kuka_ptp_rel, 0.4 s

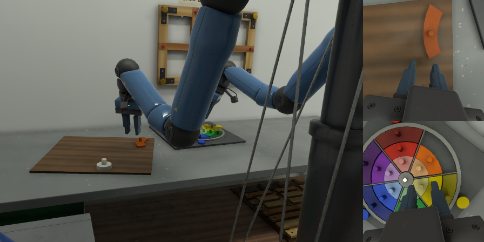R joints -14 31 78 13 -90 -33, 650 -22 79, 25 29 -92, 76 -65 0, 28. L joints 19 13 107 11 -113 -48, 509 322 78, 17 -12 -98, -56 -83 0, 28. Torso joints 676. Base. Camera -574 552 409, 90 -35 -26, -35 -94 4

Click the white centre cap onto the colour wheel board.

R: PTP_REL {A1 -8.17, A2 1.33, A3 -2.40, A4 -0.51, A5 1.75, A6 1.16}
L: PTP_REL {A1 5.15, A2 -5.01, A3 6.72, A4 -1.53, A5 0.05, A6 10.46}
